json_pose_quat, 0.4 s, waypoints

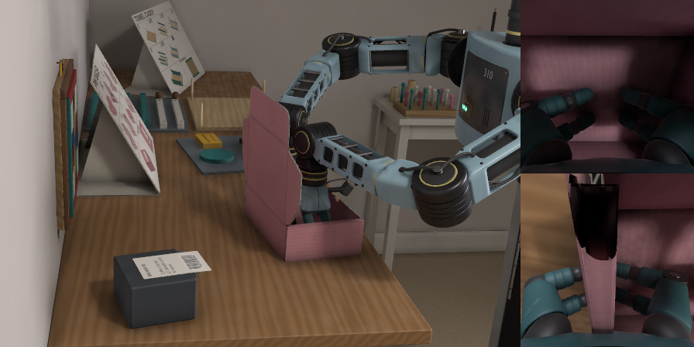R 493 -108 -5, 1 -1 -100, -19 98 -1, 8, tips 19 -14 108, 19 10 107, -19 11 107, -19 -12 107. L 464 47 -4, 0 0 -100, -18 98 0, 30, tips 19 23 109, 19 -23 109, -19 -23 109, -19 23 109. Base. Camera 814 1454 661, -16 -93 -34, -99 15 6
{"right": {"position": [0.493, -0.108, -0.005], "rotation": [0.003, -0.093, 0.996, -0.003], "gripper": 0.008, "thumb": [0.019, -0.014, 0.108], "index": [0.019, 0.010, 0.107], "middle": [-0.019, 0.011, 0.107], "ring": [-0.019, -0.012, 0.107]}, "left": {"position": [0.464, 0.047, -0.004], "rotation": [0.001, 0.092, -0.996, 0.000], "gripper": 0.030, "thumb": [0.019, 0.023, 0.109], "index": [0.019, -0.023, 0.109], "middle": [-0.019, -0.023, 0.109], "ring": [-0.019, 0.023, 0.109]}, "base": [0.000, 0.000, 0.000]}

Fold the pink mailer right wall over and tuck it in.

{"right": {"position": [0.494, -0.110, -0.004], "rotation": [-0.003, -0.094, 0.996, 0.000], "gripper": 0.007, "middle": [-0.019, 0.010, 0.107], "ring": [-0.019, -0.011, 0.107]}, "left": {"position": [0.466, 0.046, -0.011], "rotation": [0.001, 0.093, -0.996, -0.001], "thumb": [0.019, 0.022, 0.110], "index": [0.019, -0.024, 0.109], "middle": [-0.019, -0.024, 0.109], "ring": [-0.019, 0.023, 0.110]}}
